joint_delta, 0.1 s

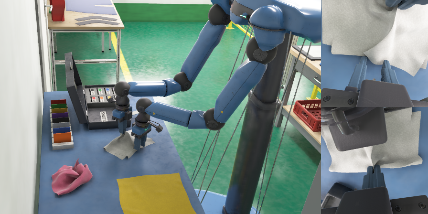R joints -13 21 77 2 -99 -120, 543 -103 66, -3 3 -100, 73 68 0, 2. L joints -31 15 80 1 -92 -16, 471 -19 30, 3 -3 -100, -73 -69 0, 32. Torso joints 745. Base. Camera 792 1426 1102, -23 -83 -50, -97 23 8

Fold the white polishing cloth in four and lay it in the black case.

R500500500500500500502 L500501500500499500497 B500500500
